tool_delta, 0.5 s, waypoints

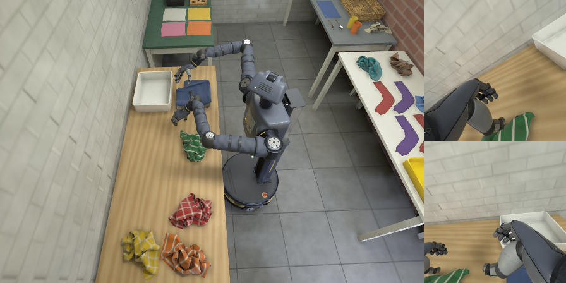R -212 1115 1180, -16 71 -69, -98 0 22, 62, tips 15 8 125, 21 86 125, 4 86 125, -13 86 121, -28 88 110. L -226 1233 938, -9 100 -1, 97 9 24, 45, tips 15 -17 124, 21 -77 126, 4 -77 125, -13 -78 122, -27 -80 109. Base. Camera 1423, -1 85 53, 100 1 0

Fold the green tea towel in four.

R432500569500500500499t500500500i500499500m500500500r500500500l500499500 L511509613496503509501t500500500l500500500 B500500500
